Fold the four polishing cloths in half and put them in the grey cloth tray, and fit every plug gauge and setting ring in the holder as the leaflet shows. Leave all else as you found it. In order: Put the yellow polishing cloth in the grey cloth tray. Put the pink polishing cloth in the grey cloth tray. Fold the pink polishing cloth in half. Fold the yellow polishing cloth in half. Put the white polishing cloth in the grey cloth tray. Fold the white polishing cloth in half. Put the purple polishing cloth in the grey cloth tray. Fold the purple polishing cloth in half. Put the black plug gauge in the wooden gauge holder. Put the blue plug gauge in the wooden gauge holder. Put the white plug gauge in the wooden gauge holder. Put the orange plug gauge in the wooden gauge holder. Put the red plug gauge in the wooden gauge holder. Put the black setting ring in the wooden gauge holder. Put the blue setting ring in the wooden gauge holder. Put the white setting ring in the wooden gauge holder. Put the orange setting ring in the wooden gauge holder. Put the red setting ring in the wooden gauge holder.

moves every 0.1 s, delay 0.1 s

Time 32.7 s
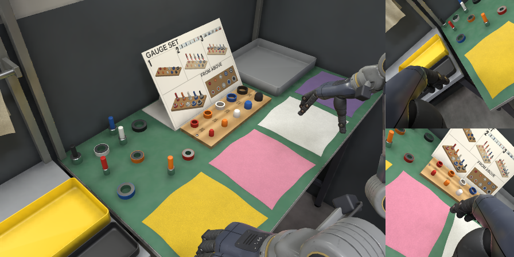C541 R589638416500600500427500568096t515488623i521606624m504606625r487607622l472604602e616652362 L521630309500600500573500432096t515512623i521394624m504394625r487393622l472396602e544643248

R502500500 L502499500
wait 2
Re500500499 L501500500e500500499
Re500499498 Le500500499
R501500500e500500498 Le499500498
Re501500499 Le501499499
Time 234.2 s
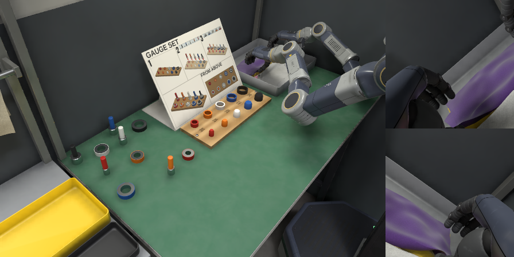C541 R599678597467592523430460559041t515518624i521575625m504574625r488574621l472576609e663664504 L573678562479592533554539425041t515481624i521425625m504426625r487426622l473425609e586652448

R505489495497500496500i500499500 L506489494497500496500l500499500
R504489495497500497500 L506488494497500497500
R505487495497500497500 L505487494498500497500e494493503
R505486496498500497500 L504487495498500498500
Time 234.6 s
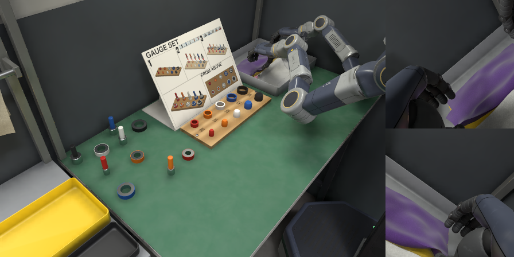C541 R601673595472594518428467561040t515519624i521574625m504574625r488574621l472576609e661663505 L575673560483594529556533424040t515481624i521426625m504425625r487425622l473423609e585650448

R504486496498500498500 L503487495498500498500
R504487496498500498500 L503487495498500498500
R504487496498500498500 L503486495498501498500
R503487497498500498500 L503487496498500498500
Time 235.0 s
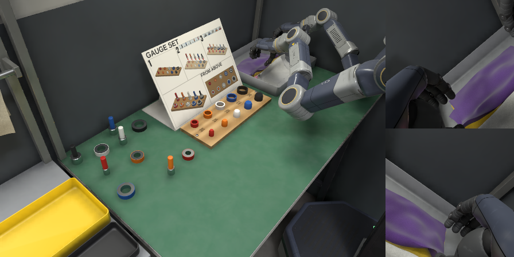C541 R603668594475596515427471562040t515519624i521574625m504574625r488574621l472576609e659661507 L577667558486596526557529423040t515481624i521426625m504425625r487425622l473423609e583648449

R503489497499500498500e491494503 L503489496498500498500
R502491497499500499500 L503492497
R502494497499500499500 L501494497499500499500
hold
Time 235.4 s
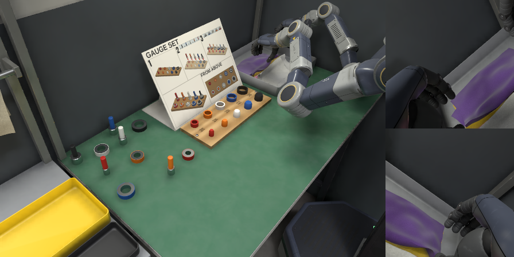C541 R604664593477596513427474563040t515519624i521574625m504574625r488574621l472576609e656659508 L578664557489596524557526422040t515481624i521426625m504425625r487425622l473423609e582647451

hold
hold
R500499499t504502500i501504501
Rt529517498i501520500m500513503r500505501l500501500
Rt549538485i503542493m500538501r499521501l497509499
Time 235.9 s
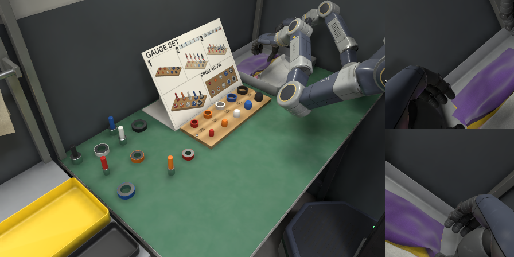C541 R604663593478597513427474563040t518520625i521576626m504575625r488574621l472576609e656659508 L578663556489597523558525422040t515481624i521426625m504425625r487425622l473423609e582646451

Rt548556468i505558477m500560490r497542496l493523494
Rt520564456i504544477m501559479r496555483l489538482
Rt492552462i503525482m501536482r497543481l491536478
Rt489528478i501509492m501514490l495520486
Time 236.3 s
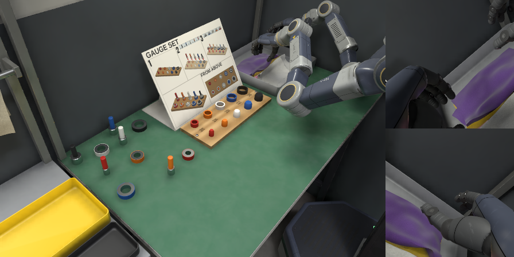C541 R604663593478597513427474563039t572583588i526635605m504640614r484625614l464607599e656659508 L577663556489597523558525422040t515481624i521426625m504425625r487425622l473423609e582647451

Rt494508494i499500501m500501498
Rt499493506i493478517m499479512r500494504l500498502
Rt493479513i490445527m499432513r501457517l502482512
Rt482466512i493422521m501405481r505414498l510440510
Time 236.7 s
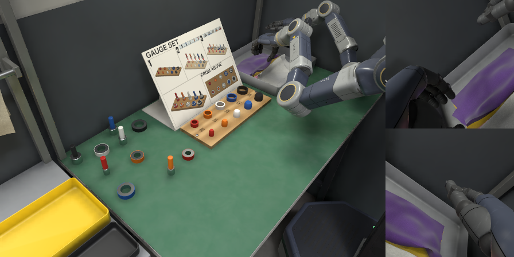C541 R604663593478597513427474563024t561599577i524635607m504642612r483637605l461619589e656659508 L577663556489597523558525422040t515481624i521426625m504425625r487425622l473423609e582647451

Rt470457502i498431506m503423455r506414462l516424481
Rt470463493i501458497m502464455r505447450l512443461
Rt479478494r502485466l509478461
Rt490491496m500499492
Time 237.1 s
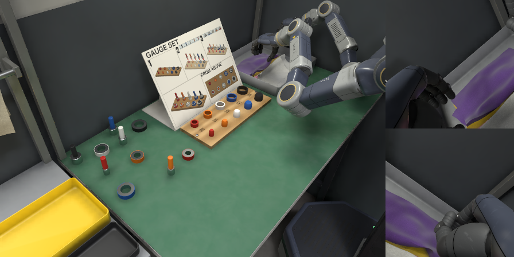C541 R604663593478597513427474563000t529551585i517551626m506544579r490541575l476540571e656659508 L577663556489597523558525422040t515481624i521426625m504425625r487425622l473423609e582647451

Rt497497497i500498499r500500494
Rt498498499i500498499r500500495l501500498 L500498496
Rt498498499 L498496490
Rt498499498i500499500 L494493482500499499500
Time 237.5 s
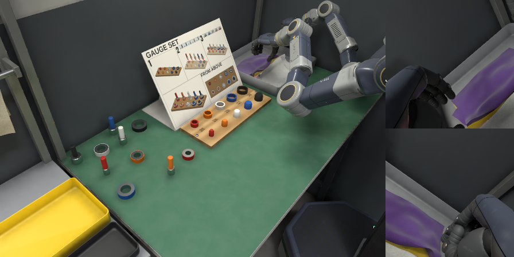C541 R604663593478597513427474563000t522545582i517548624m506544574r490540567l478539560e656659508 L577663556489597523558525422040t515481624i521426625m504425625r487425622l473423609e582647449

L492490474499498498500
R498499497 L489487467498498498500
R493500495500499500500 L488485462498498498500e491504478
R486500491500498500500 L486484459498498498500
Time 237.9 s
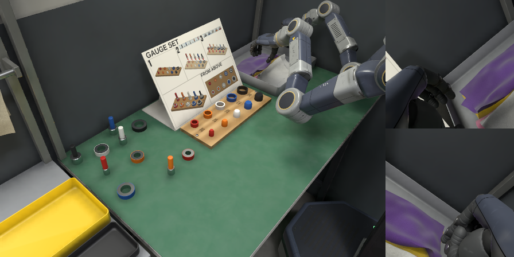C541 R604663593477597513427474563000t521545580i517548625m506543574r490540566l478539560e656659508 L574659546491597522560523423040t515481624i521426625m504425625r487425622l473423609e580649444

R479500487500498499500 L486485458497498498500
R473502484500497499500 L485486458497498498500
R469502481499497499500 L484487459497498498500
R468502480499497499500 L482488459497497499500
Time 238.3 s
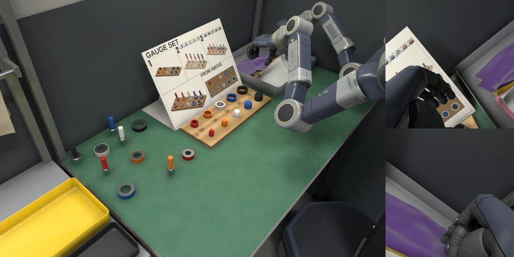C541 R593664587478597512424476560000t521545580i517548625m506543574r490540566l478539560e654658506 L567652526493598518563519425040t515481624i521426625m504425625r487425622l473423609e577652431

R466501480499496500500 L481490459497497499500e494501478
R467501480499496500500 L481491459497497499500
R467501479500496499500 L481491459497497500500
R467503480500497499500 L481491460497497500500
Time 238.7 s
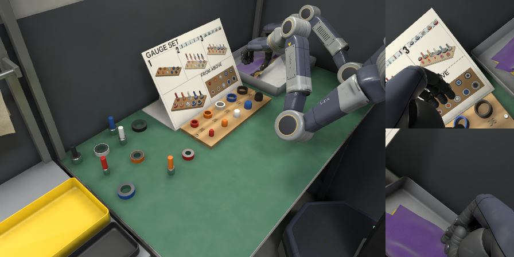C541 R578665578479597509420478556000t521545580i517548625m506543574r490540566l478539560e650655504 L558648508494599515567515427040t515481624i521426625m504425625r487425622l473423609e576654422

R467505481499497499500 L481492460497496500500
R469509482499497500500e489491495 L480491460497496500500e497498480
R472517484 L480491460497497499500e496497479
R476522486500499500500 L482492462497497499500e497497482
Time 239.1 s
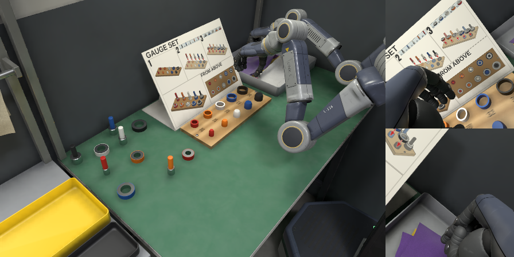C541 R564669570480598507417479553000t521545580i517548625m506543574r490540566l478539560e646652501 L549644490493599510571512430040t515481624i521426625m504425625r487425622l473423609e576654412

R482523489 L485493466497497500500
R487520492 L487493473
R491515495 L491495481499498500500
R495508497 L495497489
